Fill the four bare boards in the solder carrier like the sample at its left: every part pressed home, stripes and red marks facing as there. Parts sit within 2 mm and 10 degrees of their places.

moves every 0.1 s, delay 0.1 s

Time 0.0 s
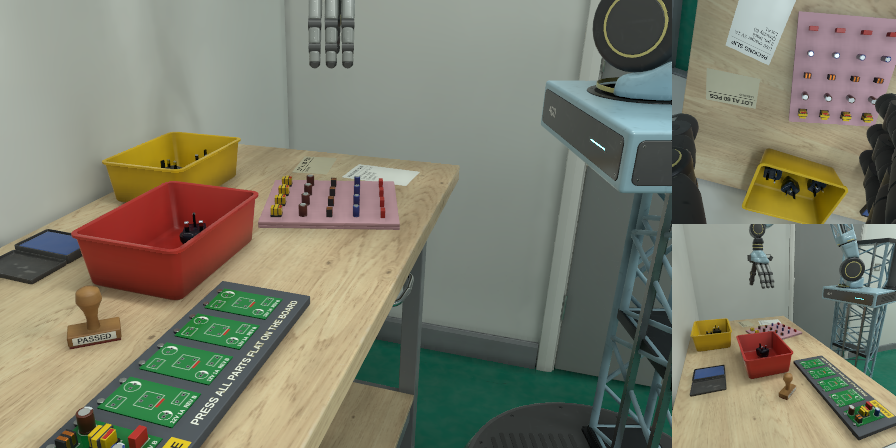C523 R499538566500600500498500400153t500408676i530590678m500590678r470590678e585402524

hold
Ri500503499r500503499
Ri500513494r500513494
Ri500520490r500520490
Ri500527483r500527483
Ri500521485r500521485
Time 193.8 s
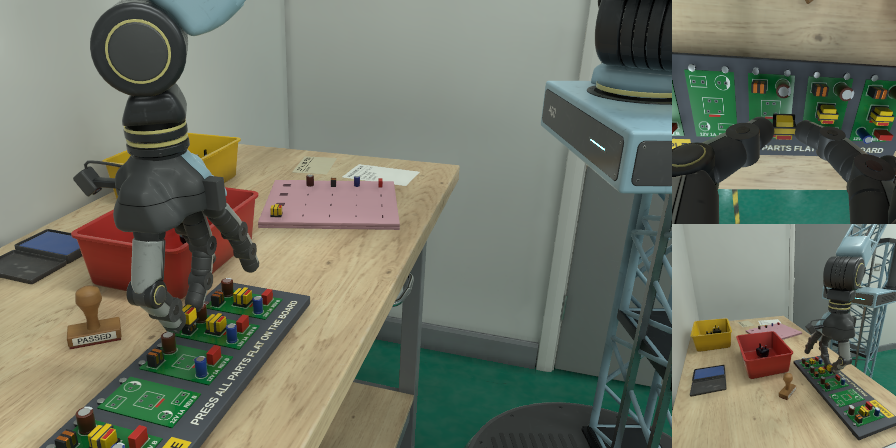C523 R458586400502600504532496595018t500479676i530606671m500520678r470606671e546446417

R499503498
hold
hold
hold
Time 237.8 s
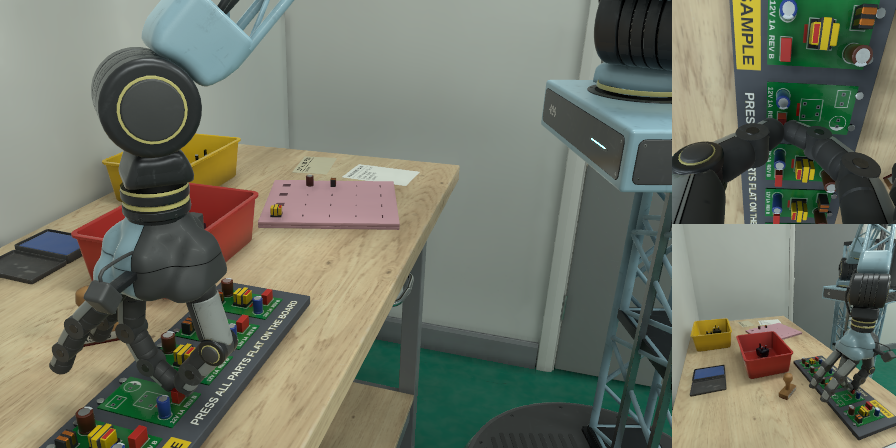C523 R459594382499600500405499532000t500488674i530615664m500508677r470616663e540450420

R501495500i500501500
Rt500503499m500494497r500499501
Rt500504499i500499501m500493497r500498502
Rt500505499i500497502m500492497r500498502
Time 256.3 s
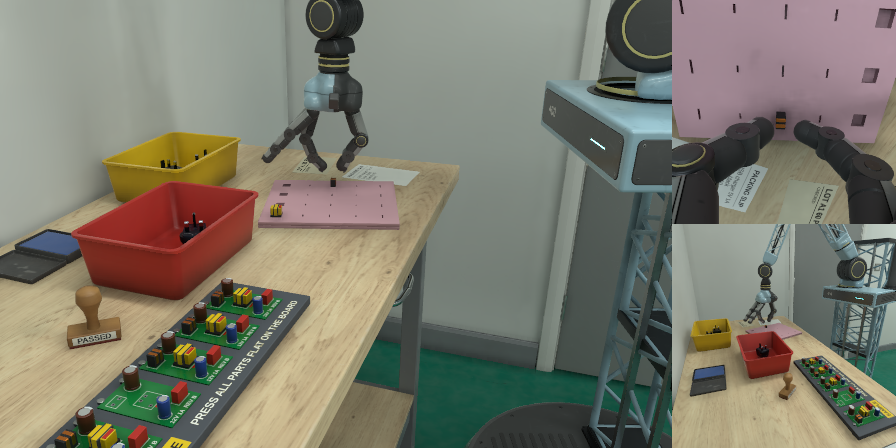C523 R499590552497600499400497503018t500479676i530625657m500519678r470622659e549419522

hold
hold
hold
hold
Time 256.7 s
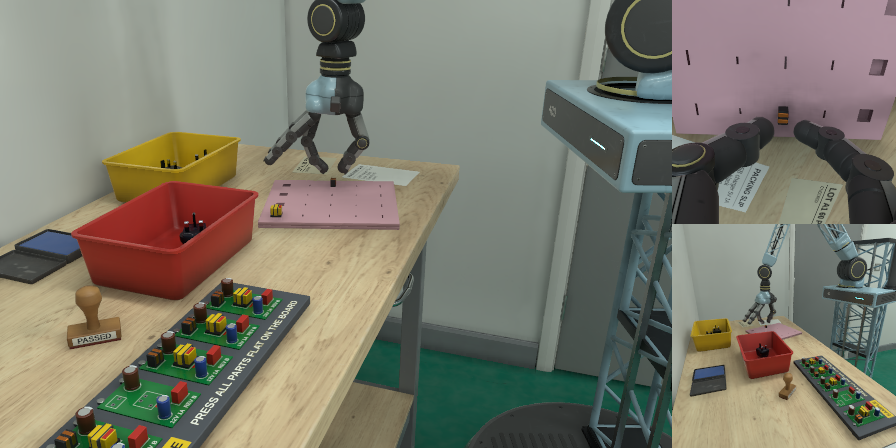C523 R499591553497600500400497504018t500479676i530625657m500519678r470624657e548420523

R500505500500499500500
R500510500
R500512500
R500510500
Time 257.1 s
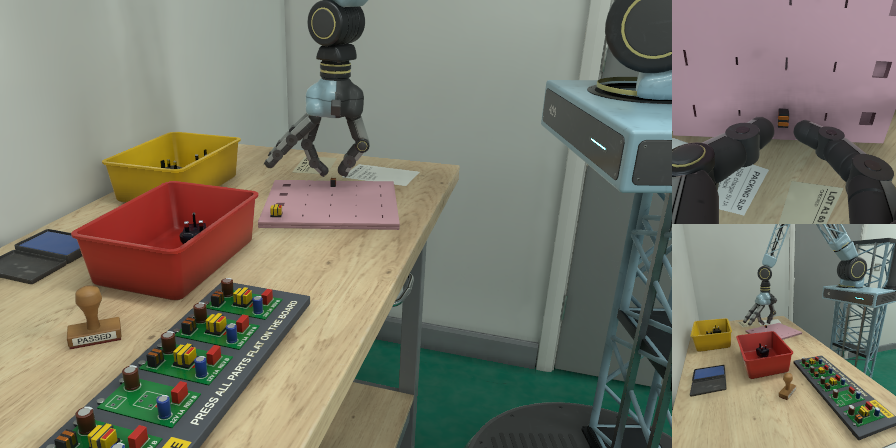C523 R499594553497600500400497503018t500479676i530625657m500519678r470624657e547422524

R500507499
R500505500
hold
hold
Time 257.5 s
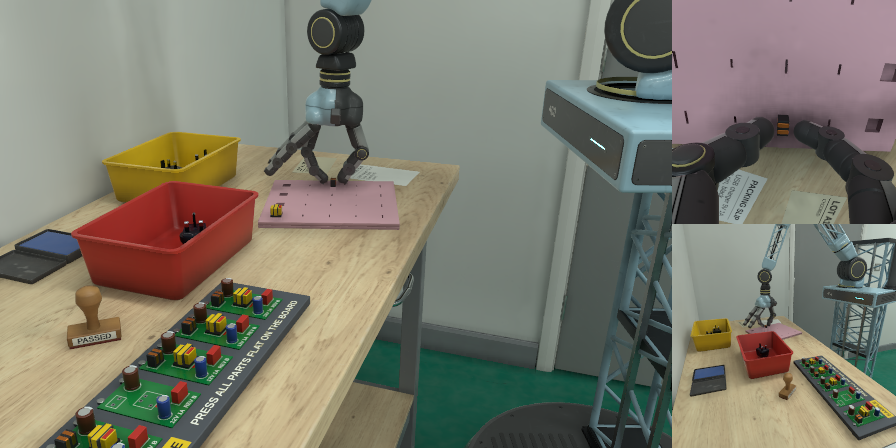C523 R499597553497600500400497503018t500479676i530625657m500519678r470624657e544424525

hold
Rt500503501m500496500
Rt500504501m500494500
Rt500505500m500494500
Rt500506500m500494500
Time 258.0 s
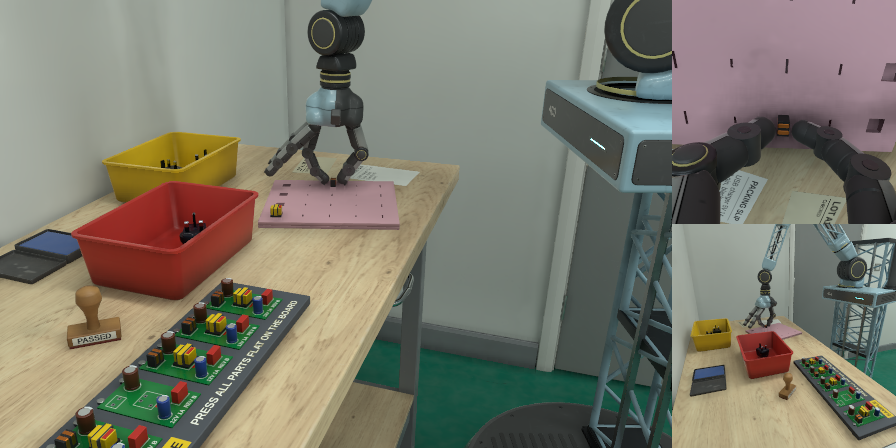C523 R499597553497600500400497503013t500480676i530625657m500516679r470624657e544424525

Rt500503500m500497500
Rt500503498i500498501m500494497r500499501
Rt500505497i500493506m500491495r500493506
Ri500493506m500492496
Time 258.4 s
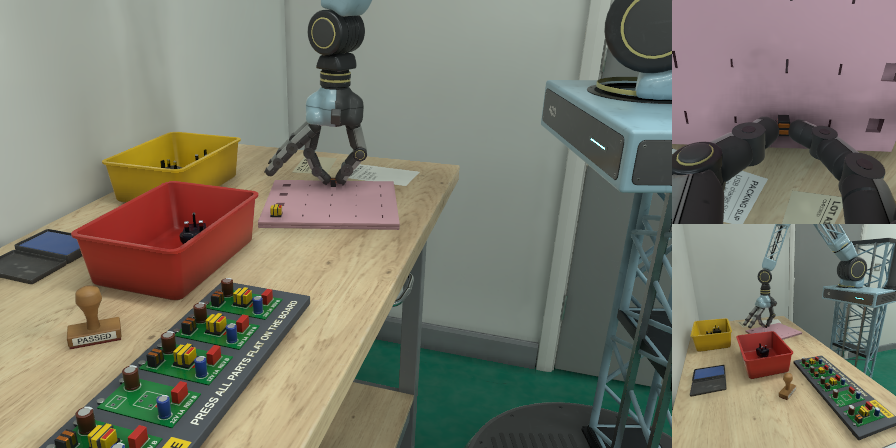C523 R499597553497600500400497503008t500483677i530624658m500514679r470624657e544424525

Rt500506498i500492506m500491497r500492506
Ri500492506r500492506
Ri500492506r500492506
Ri500492505r500492505
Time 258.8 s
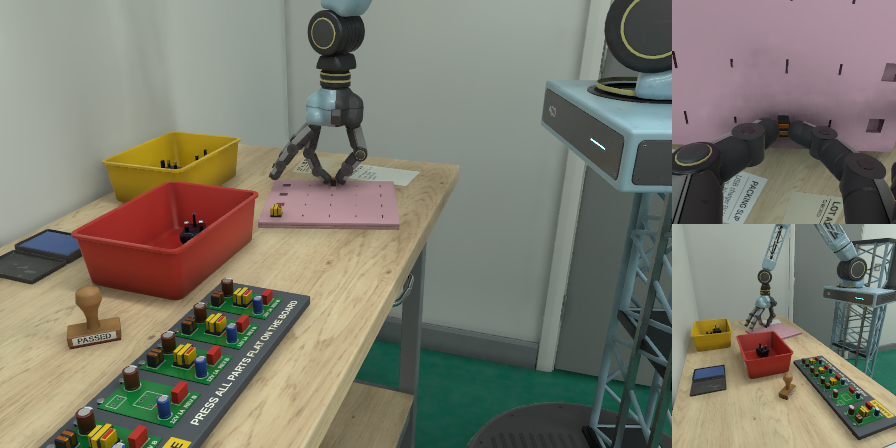C523 R499597553497600500400497503007t500483676i530614665m500513678r470615665e544424525

R500499500i500492505r500492505
R500497500i500493504r500493504
R500492500i500493504r500493504
R500486500
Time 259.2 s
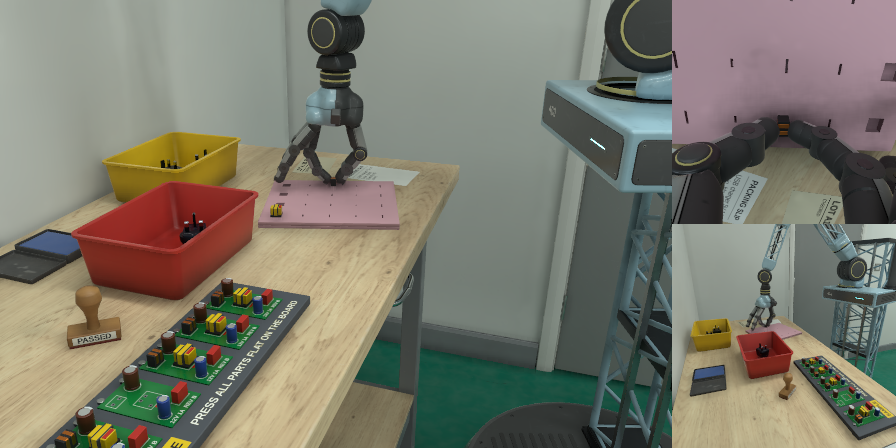C523 R499597553497600500400497503007t500483676i530605671m500513678r470605671e545423525

R499478497
R499470493
R496469487
R493475478500501499500
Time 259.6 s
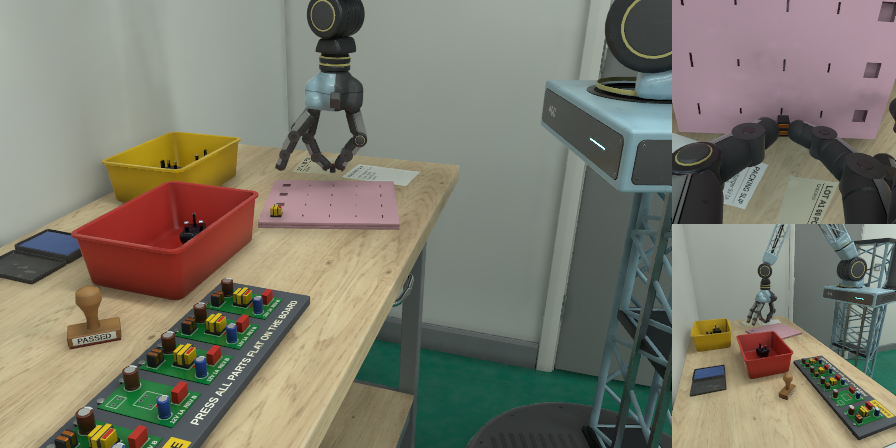C523 R499587552497600500400497503007t500483676i530600674m500513678r470601674e550418521

R489483468500502499500
R486488459500502500500
R486491453500502500500
R485494450500503499500
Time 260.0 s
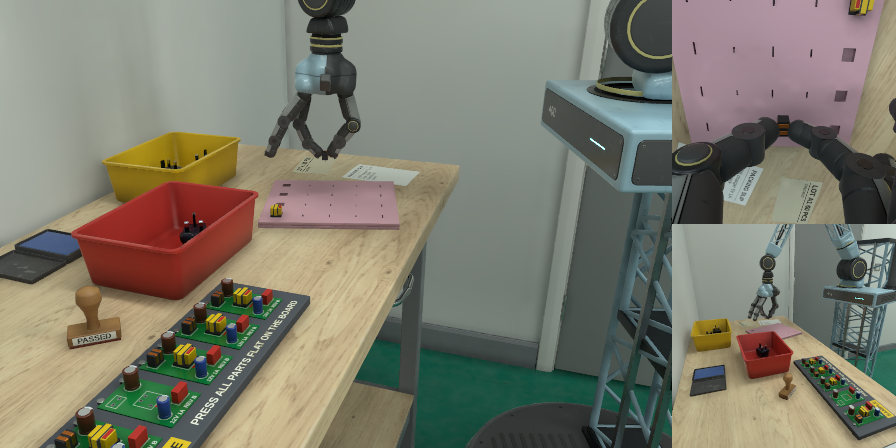C523 R494579539497600500400497505007t500483676i530600674m500513678r470601674e554413510

R484497449500503499500
R483499449500502500500e494501469
R484500449499502501500e494502470
R484500449499502500500e495503471
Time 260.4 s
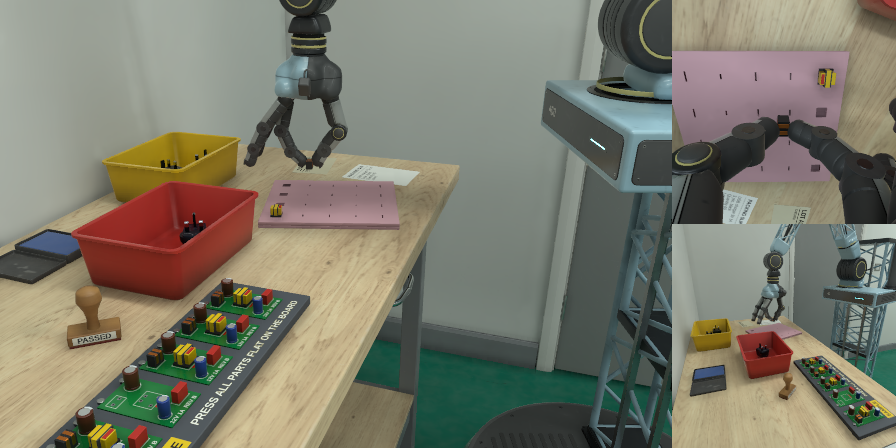C523 R487577517498600501400498509007t500483676i530600674m500513678r470601674e552412496

R484500450500503500500e495504473
R484500450500503500500e495504473
R483500449
R483500449499502500500
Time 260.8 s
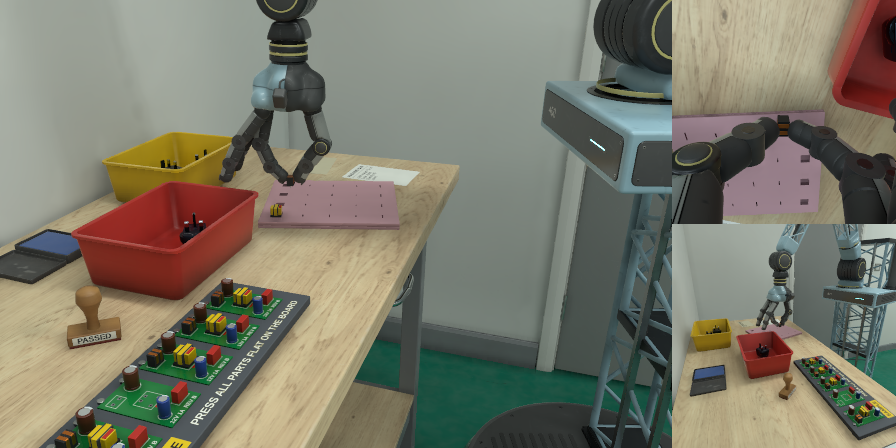C523 R480577494498600501401498513007t500483676i530600674m500513678r470601674e550414483

R484500449499503500500
R484500450500503501500
R484499449500502501500
R484500449500502500500
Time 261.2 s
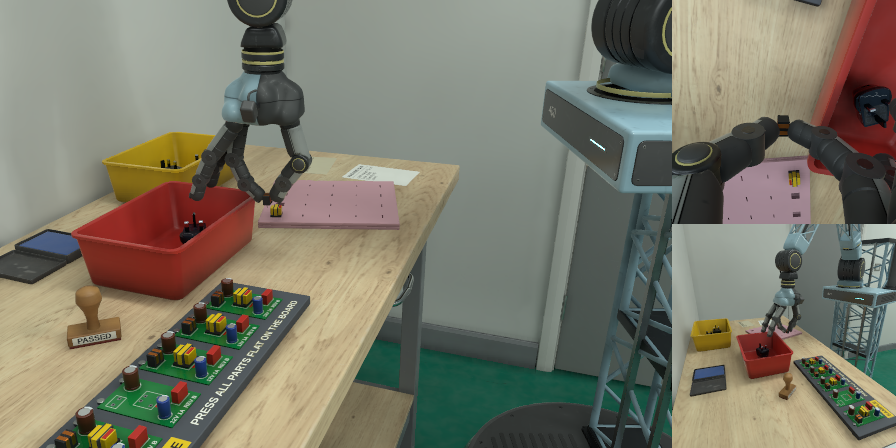C523 R473577472498600500401498517007t500483676i530600674m500513678r470601674e547417471

R484500450499502500500
R484500450499503500500
R484500450
R483500449500502501500
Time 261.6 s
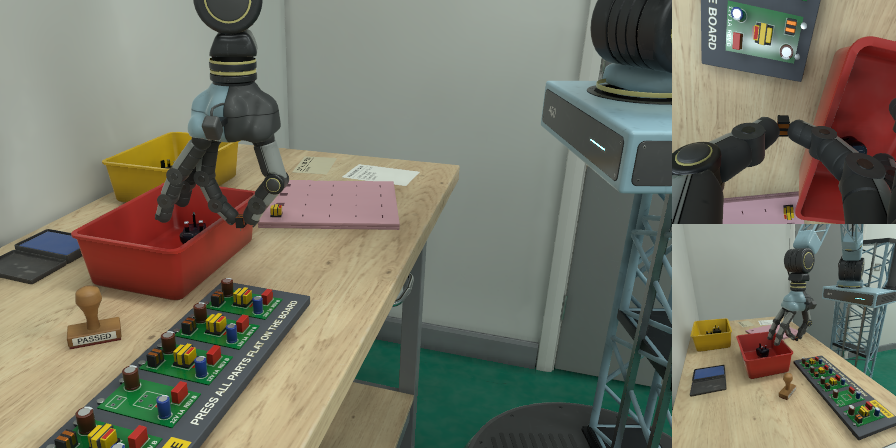C523 R466577449498600500402498521007t500483676i530600674m500513678r470601674e545422459

R483500449500503501500
R484500450500503500500
R484500450499502500500
R483500450499502501500
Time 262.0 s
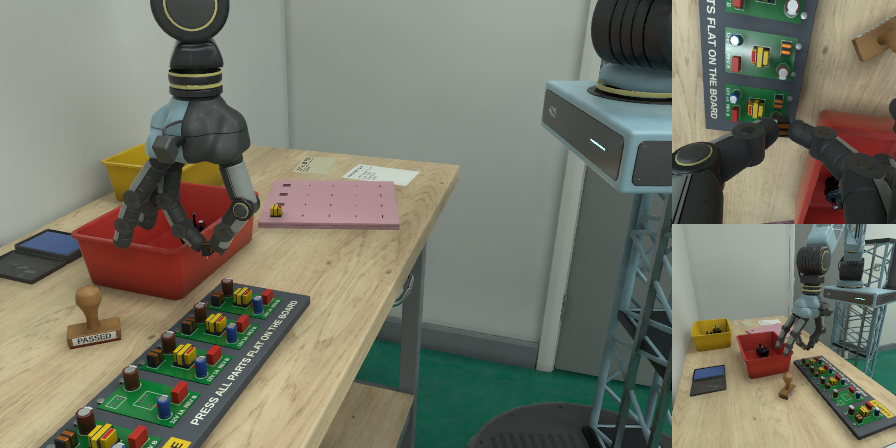C523 R459577427498600501403498524007t500483676i530600674m500513678r470601674e542428447

R483501449500503501500
R484505449500503500500
R484510450499502500500
R484514452499502501500
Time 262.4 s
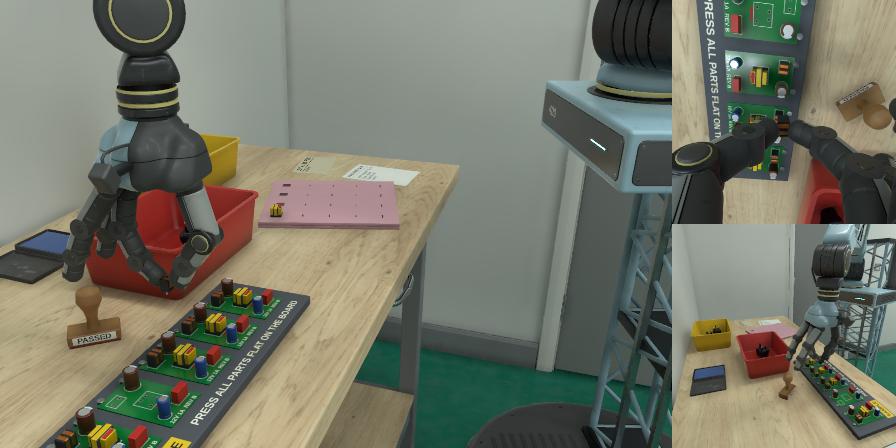C523 R451578404498600501404498528007t500483676i530600674m500513678r470601674e539438436

R486516457499502501500
R489518464500502501500
R491516474
R495511484499501500500
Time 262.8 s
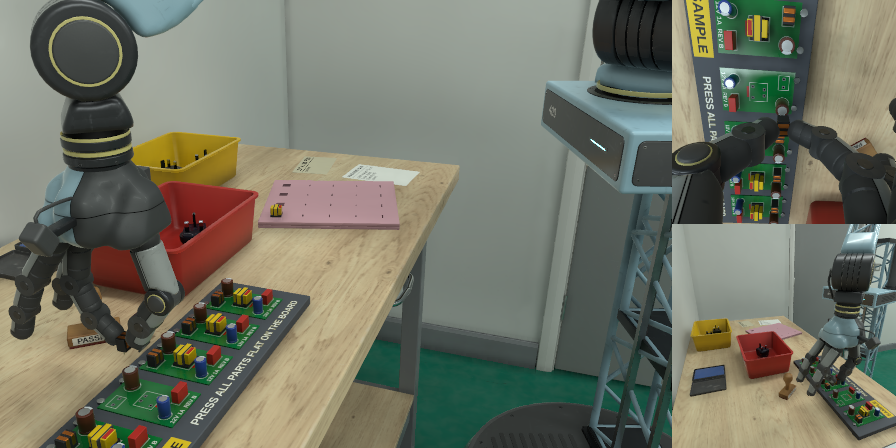C523 R445585386498600501405498531007t500483676i530600674m500513678r470601674e535451425

R497506492
hold
hold
hold
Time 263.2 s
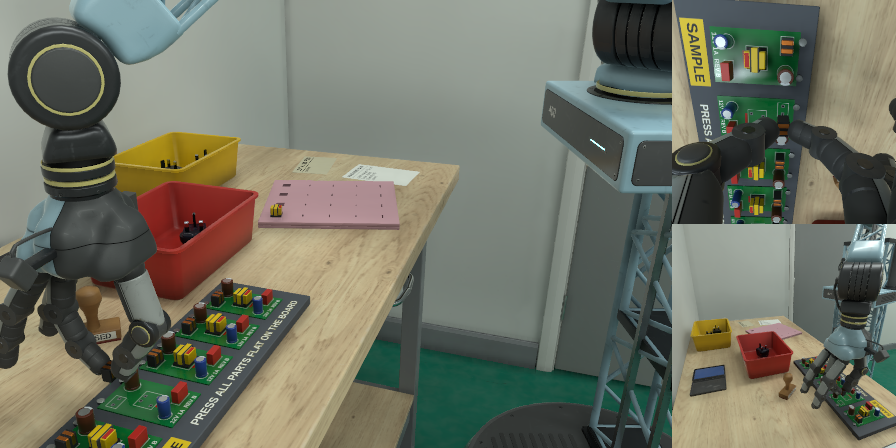C523 R444588381498600501405498532007t500483676i530600674m500513678r470601674e533456423

hold
hold
R501507500501500502500
R501513500501501503500
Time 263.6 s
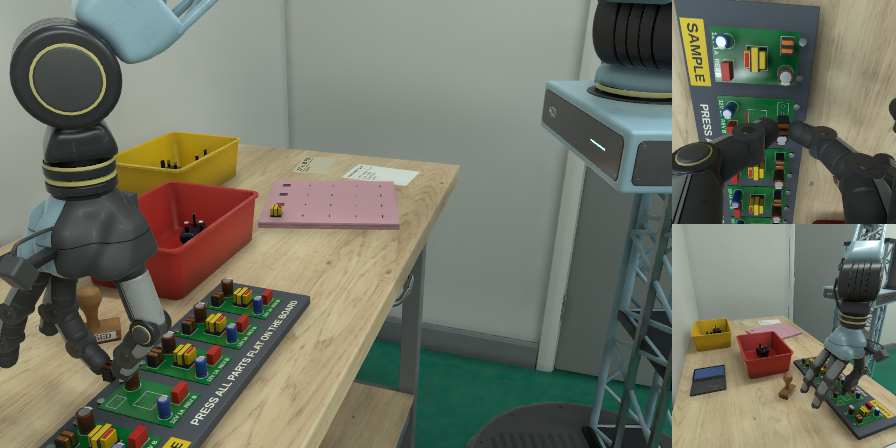C523 R444588381498600500405498532007t500483676i530600674m500513678r470601674e533456423

R501514500
R500510500
R500508500
R500507500
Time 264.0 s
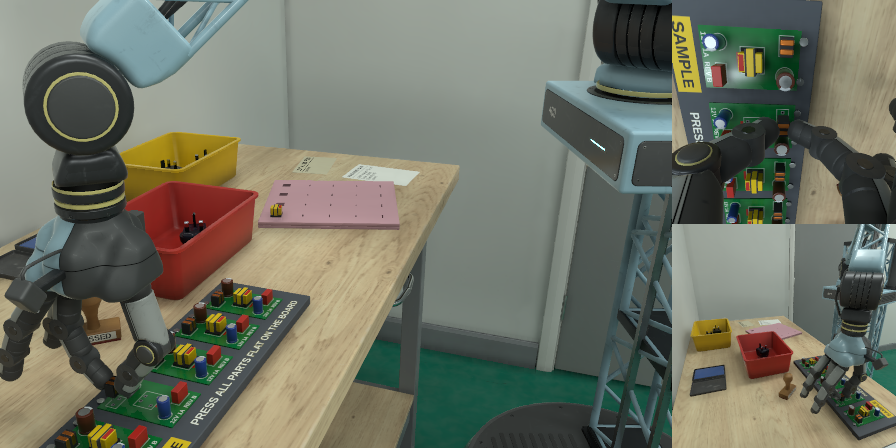C523 R444594381495600501406495533007t500483676i530600674m500513678r470601674e533458421

R500505500
hold
hold
hold
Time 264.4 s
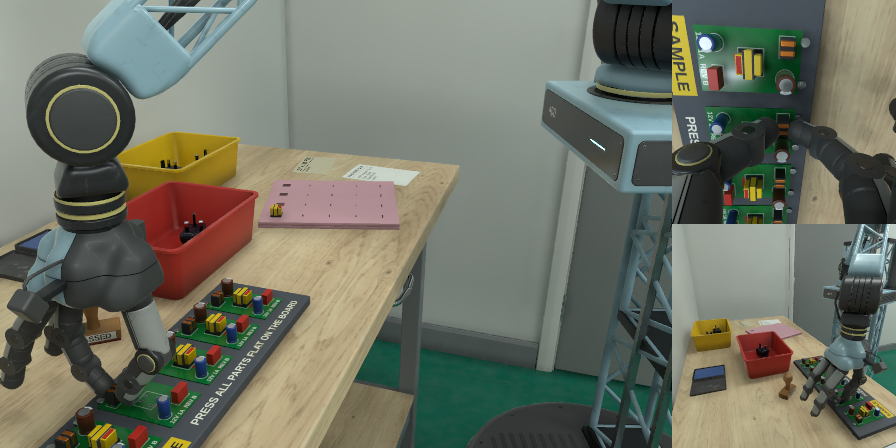C523 R444596381495600501406495533007t500483676i530600674m500513678r470601674e533459421

R500501500t500510496i500503498m500483492r500502499
R500502500t500518493m500472486
R500505501t500523490i500499500m500466481r500499500
R500507501i500496502r500496502
R500508501i500495503m500466481r500495502
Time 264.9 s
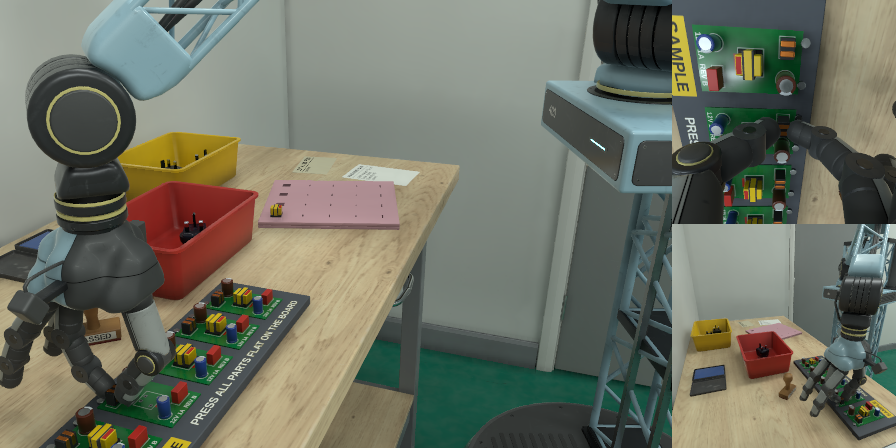C523 R444596381495600501406495533005t500485676i530602673m500512678r470601673e532459421

R500508500t500521490i500495502r500496502
R500509500i500496502r500497501
R500508500
R500504501
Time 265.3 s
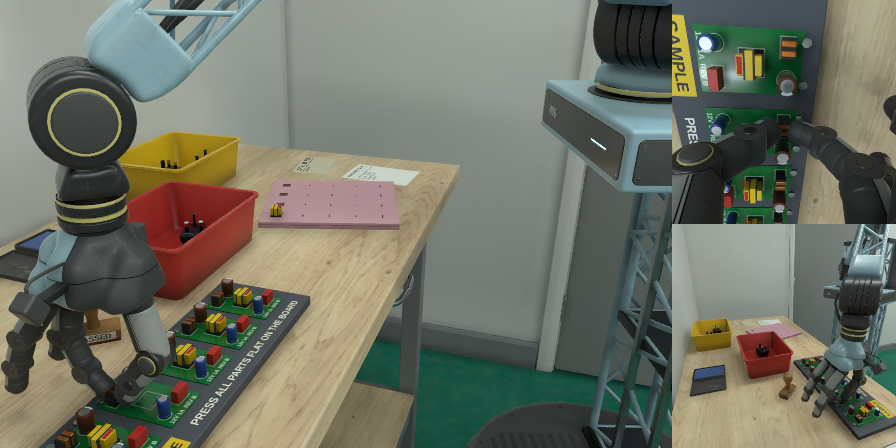C523 R444596381495600501406495533004t500485675i530596676m500513678r470596675e532460421

R500499501
hold
R500499501500500501500
hold
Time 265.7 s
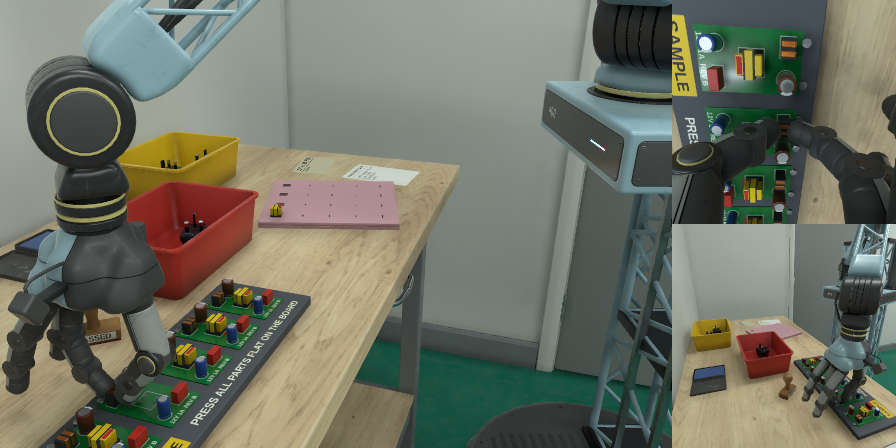C523 R444596381495600501406495533004t500485675i530595676m500512678r470595676e532459421

hold
R500500501t500517492m500474487r500499501
Rt500506498m500491497r500499500
Rt500499500m500500501r500500499
Rm500501500r500501500
R500499501t500500499r500501500
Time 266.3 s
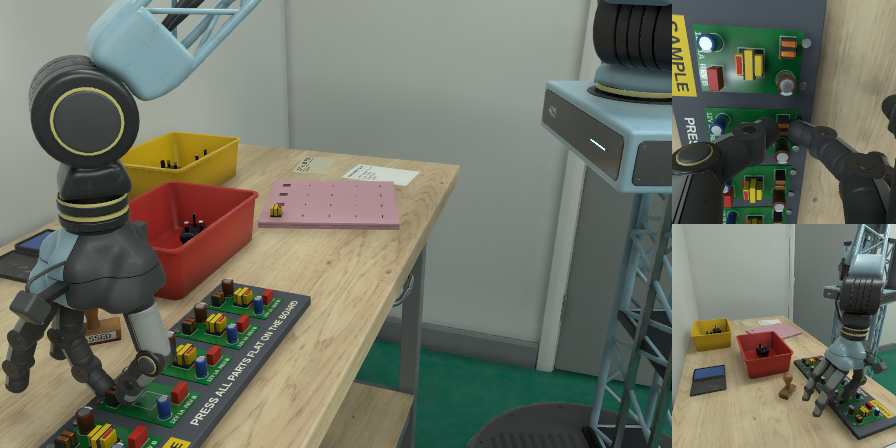C523 R444596381494600501406494533008t500483676i530595676m500514679r470594676e533459421

R500497500t500500499m500500499
R500492500t500498499m500502499
R500486501t500493500i500510495m500507500r500509495
R501477505500501500500t500490500i500519490m500510500r500517491e508487502
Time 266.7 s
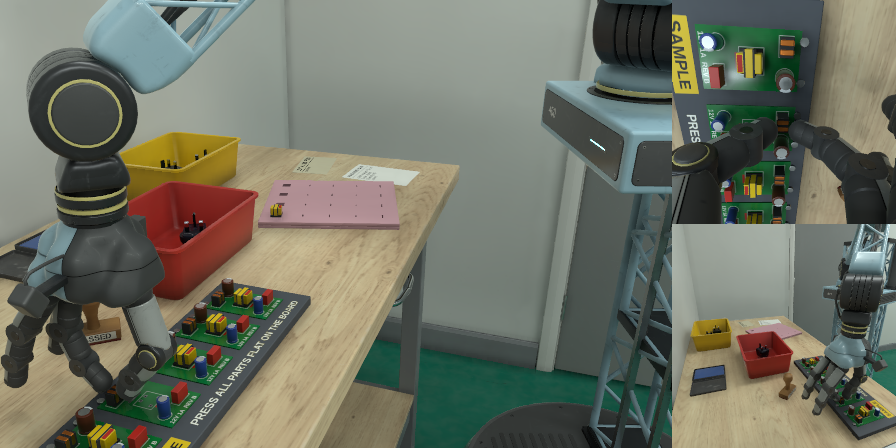C523 R444594381495600501406494533011t500481675i530595676m500515678r470596676e533458421

R503469510500503500500t500493500i500519488r500517490
R505471520500506500500t500496500i500514490r500515490
R507477531500509499500r500513490
R509484543500511499500i500507494
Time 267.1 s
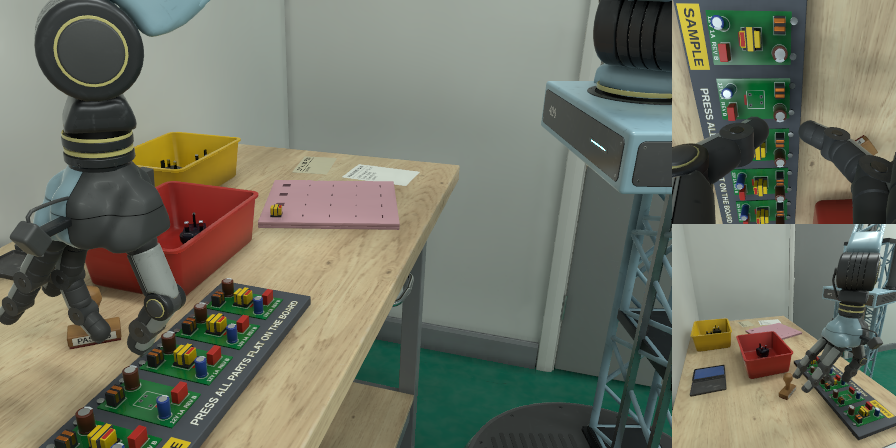C523 R446582387494600501408494539028t500473675i530613667m500524678r470616664e538450423

R511486551500514499500r500506495
R513488555500515499500
R513491557501516499500i500506495
R513495558501516499500r500501499
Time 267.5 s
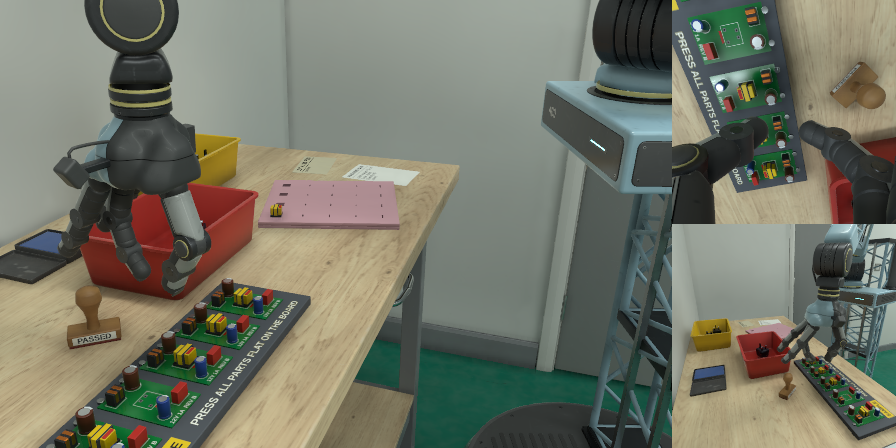C523 R450576410496600502418495557028t500473676i530614666m500525678r470623658e542438432

R513497557501516499500
R513498558500516499500i500506495
R513499558500516500500
R513500558501516500500
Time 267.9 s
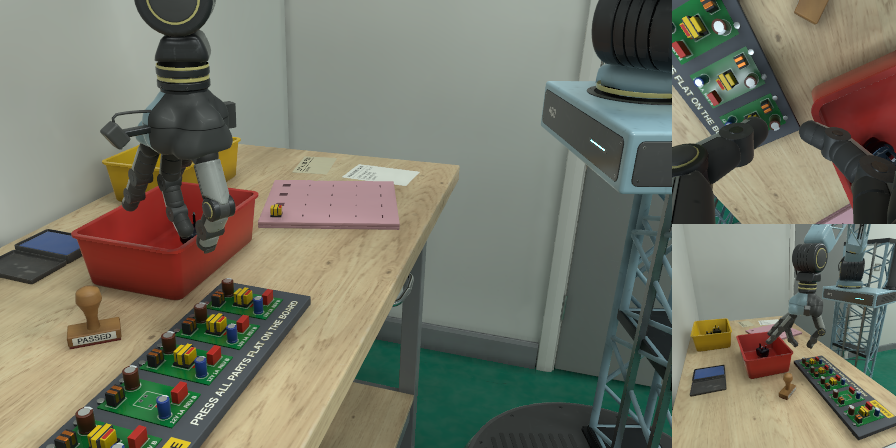C523 R456575435497600502435496576028t500473676i530617664m500525678r470624657e545430441

R514500557501516499500i500505496
R513500558500515499500i500505496
R513500558500515499500i500505496
R513500558500516499500i500504496e499494516
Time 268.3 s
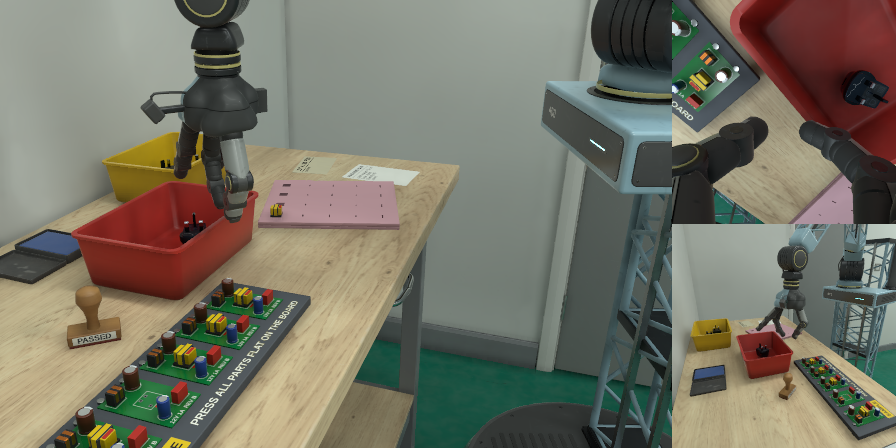C523 R462575460498600503454496589028t500473676i530622660m500525678r470624657e546424451

R513500557500516500500i500502498e499495516
R513500557501516500500i500503497e498495519
R513500558501516499500e496496520
R512505556500515499500e492500520
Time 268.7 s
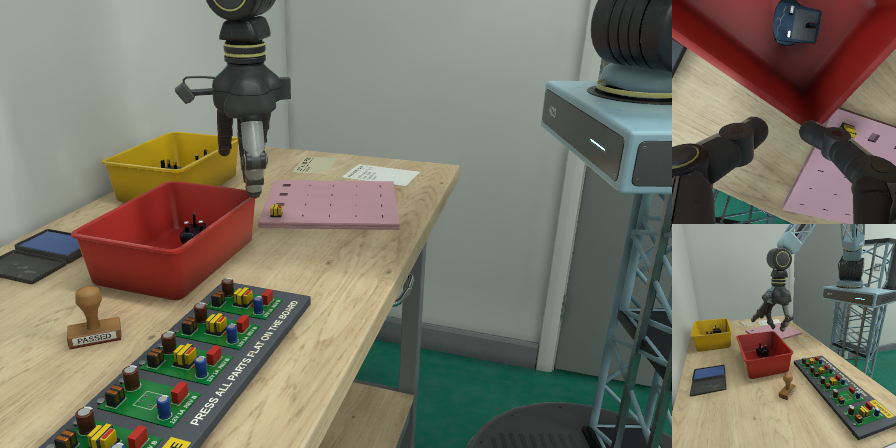C523 R468575486499600503478496597028t500473676i530622659m500525678r470624657e545422459

R512511553500514500500
R510518545500513500500
R508522535501510500500
R506525523501507500500
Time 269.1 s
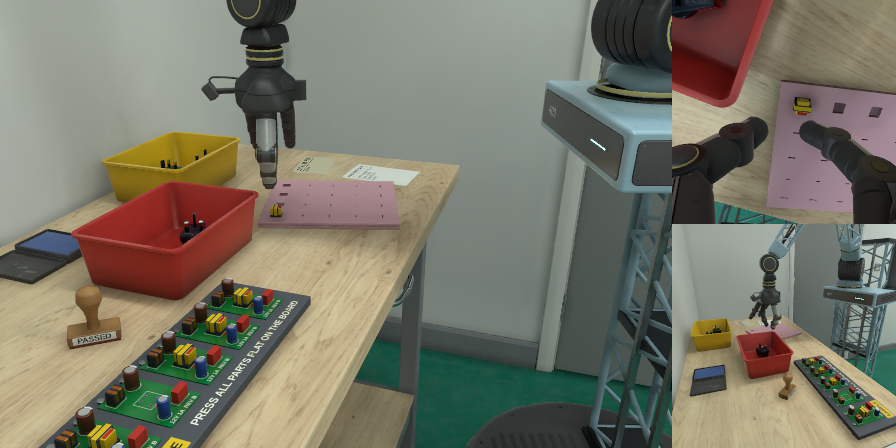C523 R472581507500600503498497600028t500473676i530622659m500525678r470624657e540423469

R503524514500504500500
R501519507
R500513502
R501506499
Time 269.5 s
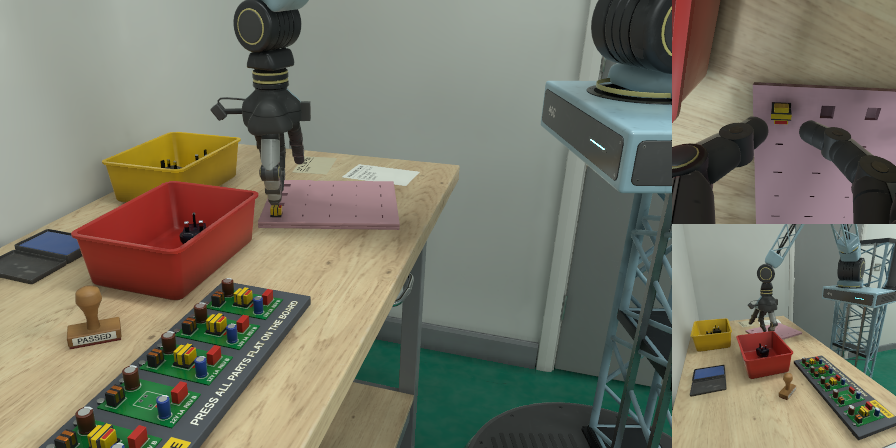C523 R474591513500600503503497600028t500473676i530622659m500525678r470624657e533428473

hold
R500500501
hold
hold
hold
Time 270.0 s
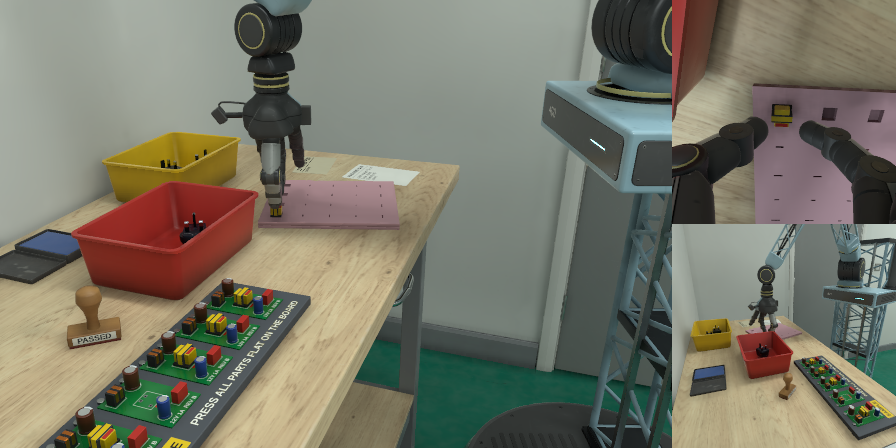C523 R474591513500600503503497600028t500473676i530622659m500525678r470624657e532429473

R500505500
R499510499
R499511499
R500509500
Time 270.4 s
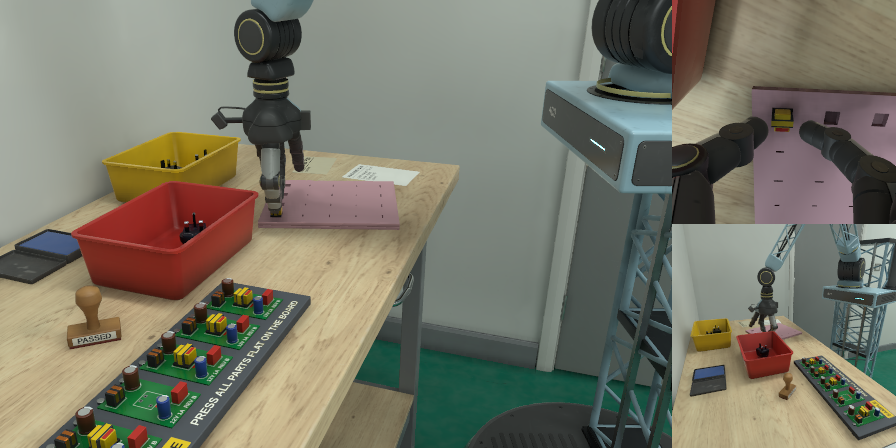C523 R473594513500600503503497600028t500473676i530622659m500525678r470624657e531430473

R501506500
R500504500
hold
R500501500
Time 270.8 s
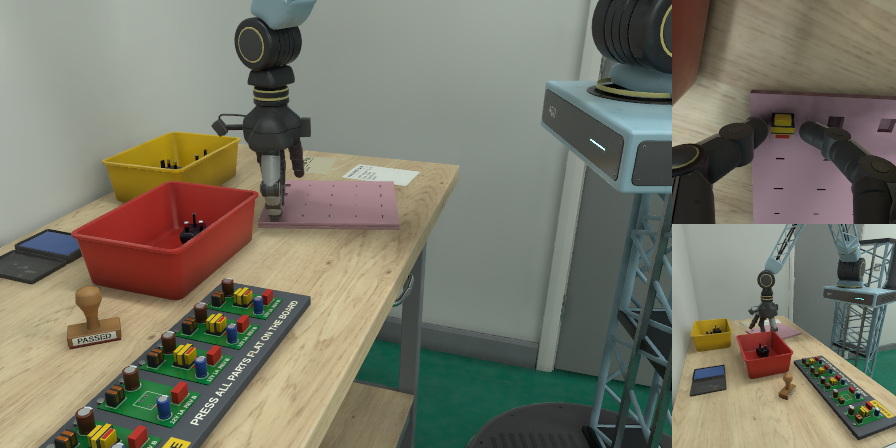C523 R473597513500600503503497600028t500473676i530622659m500525678r470624657e529432474

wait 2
Rt500501500i500503498m500499500
Rt500504500m500495500
hold
Rt500504500m500495500
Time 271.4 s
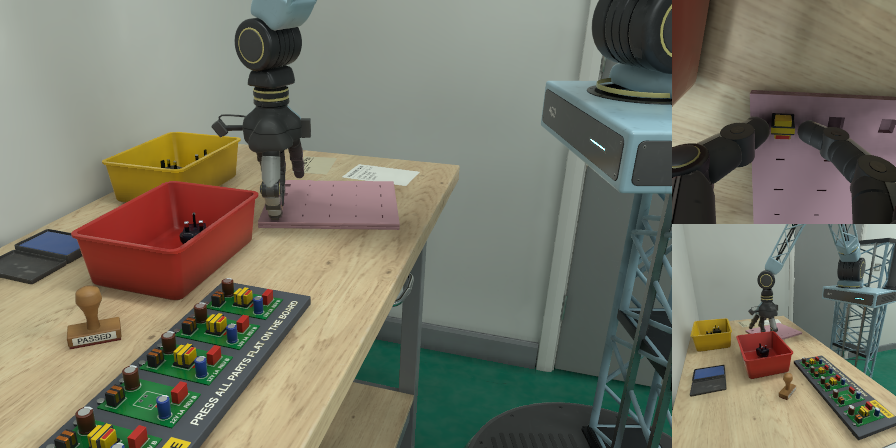C523 R473597513500600503503497600024t500475675i530624658m500522678r470624657e529432474

Rt500504500m500495500
Rt500499500m500499500
Rt500502499i500497503m500495498r500497503
Rt500503499i500493506m500494498r500495505
Rt500505499i500493506r500493506
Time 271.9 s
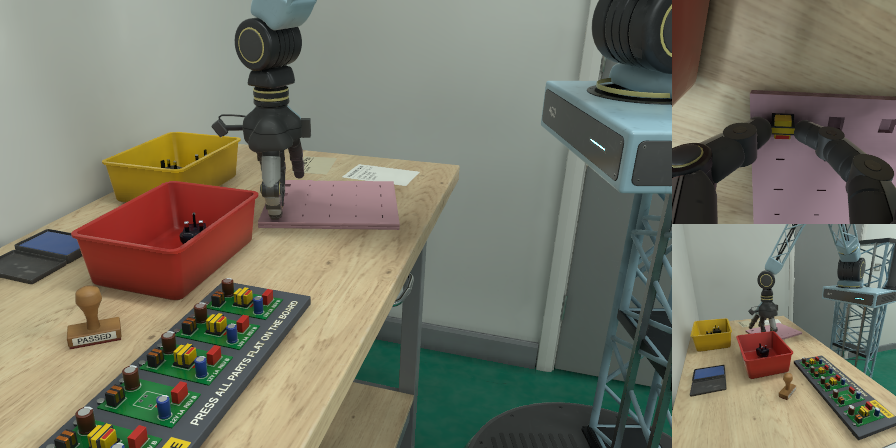C523 R473597513500600503503497600019t500477676i530623658m500519678r470623658e529432474

Ri500492506r500492506
Rt500504499i500492506r500493505
Ri500492506r500492506
R500499500i500493505r500492505
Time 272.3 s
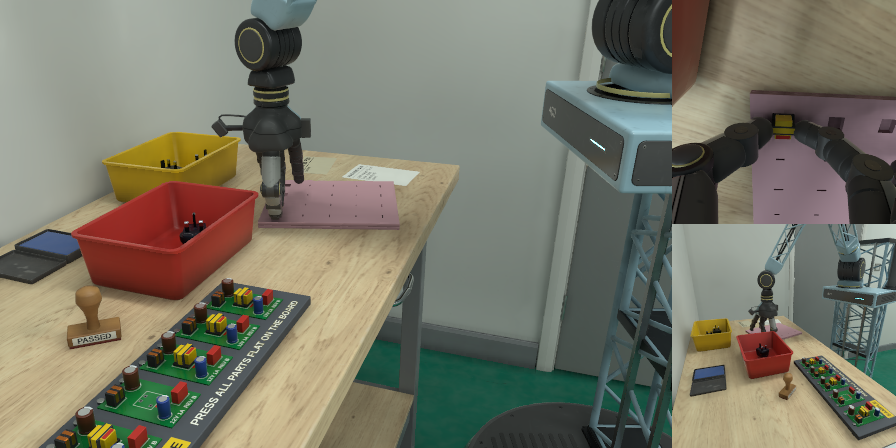C523 R473597513500600503503497600018t500477676i530613666m500519678r470614665e529432474

R500498500
R500496500
R500490500r500498501
R500482500
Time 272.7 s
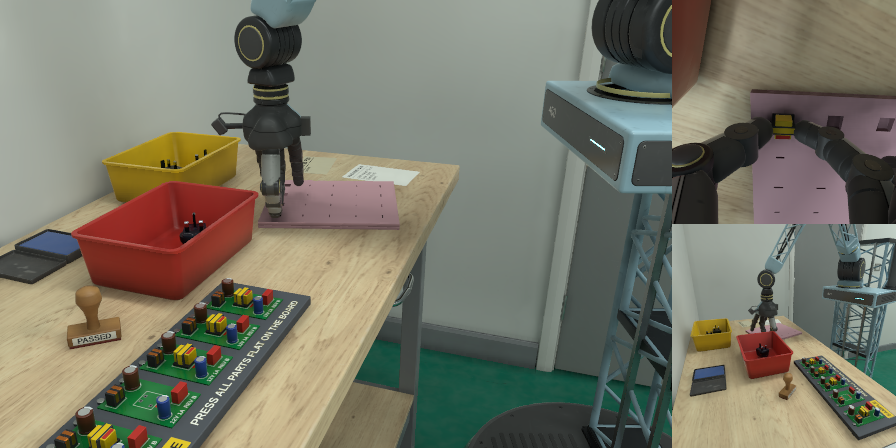C523 R473596513500600503503497600018t500477676i530608670m500519678r470607670e529432474

R501472500
R501467499
R499470496
R498477491
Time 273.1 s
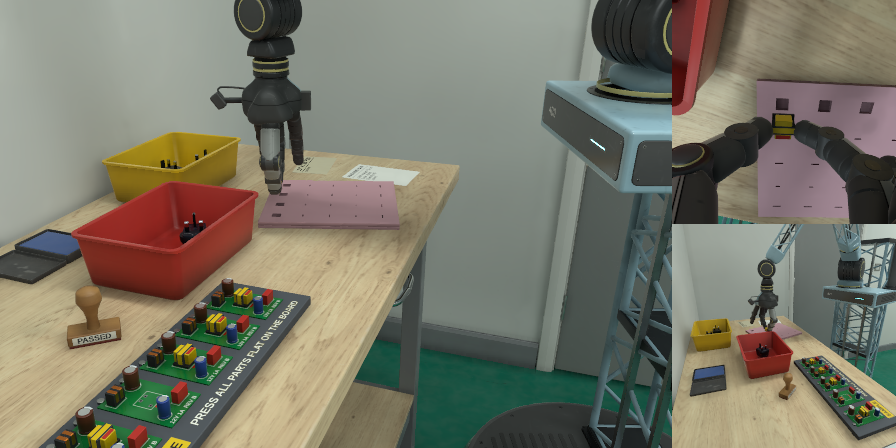C523 R474583512500600503503497600018t500477676i530608670m500519678r470606670e536426472

R497482482501502499500
R495485472
R493488461500502500500
R492491454500503500500
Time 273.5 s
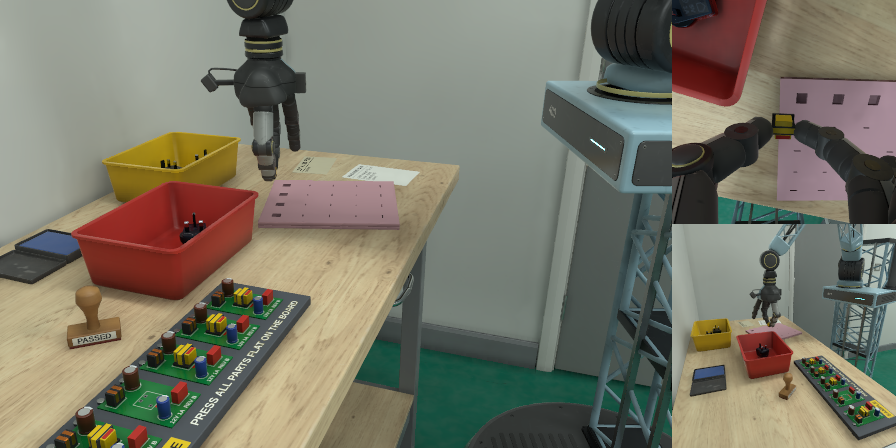C523 R472576503500600504505496600018t500477676i530608670m500519678r470606670e542422466

R492494450500504500500
R492496448500504500500
R492499448500503500500
R491500448499503500500
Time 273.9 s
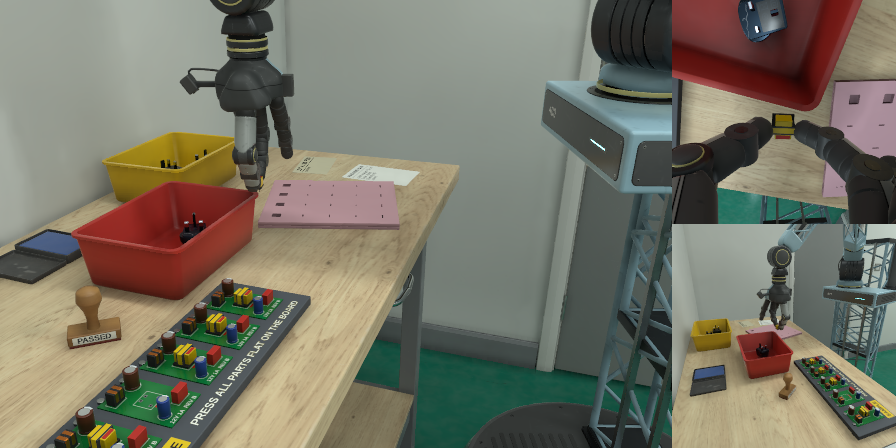C523 R468573481500600504511496599018t500477676i530608670m500519678r470606670e547422455

R491500448499503500500
R492500448500503500500
R492500448500503500500
R491500448499503500500e504512472
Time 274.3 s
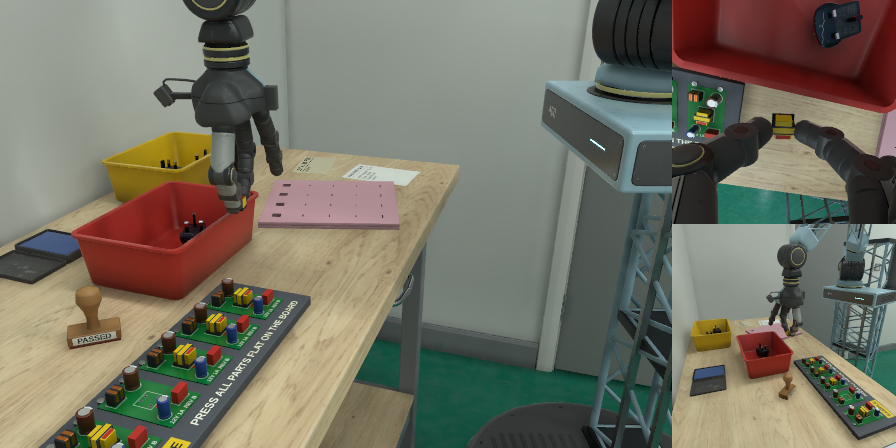C523 R464573457500600504516496599018t500477676i530608670m500519678r470606670e549425443

R491500449499504500500e504513472
R491500448500504500500e504513475
R492500448500503500500e503513477
R492500448499503500500e503514477
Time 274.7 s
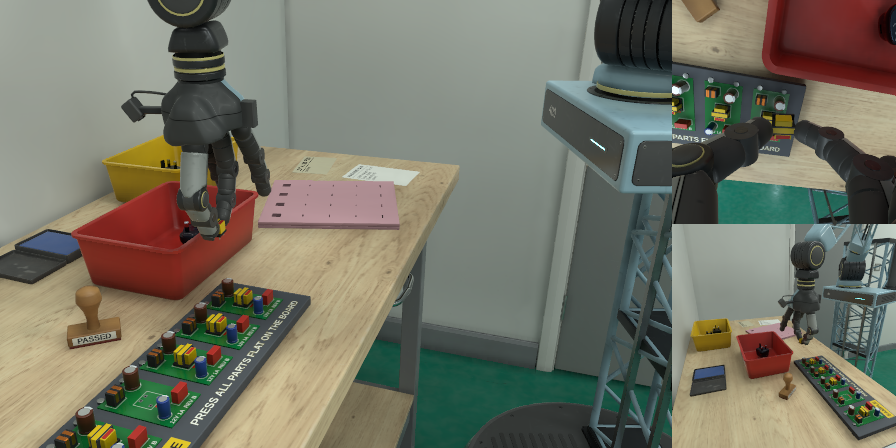C523 R461573434501600504521496598018t500477676i530608670m500519678r470606670e551431431

R491500448499504500500
R491501448500503500500
R491505449500503500500
R492509449499503501500
